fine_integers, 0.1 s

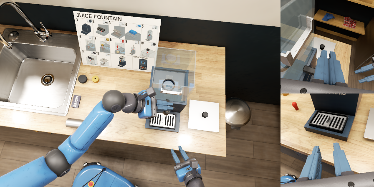R 550 -250 107, 53 62 -58, 76 -65 0, 26. L 666 -131 284, 44 -74 -51, -86 -51 0, 4. Base. Camera 463 -135 992, 27 17 -95, 47 -88 -2
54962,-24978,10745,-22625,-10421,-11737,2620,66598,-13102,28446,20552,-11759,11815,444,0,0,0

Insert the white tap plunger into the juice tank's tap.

54926,-24921,10786,-22622,-10428,-11740,2620,66817,-13217,27902,20454,-11768,11880,0,-4,7,3
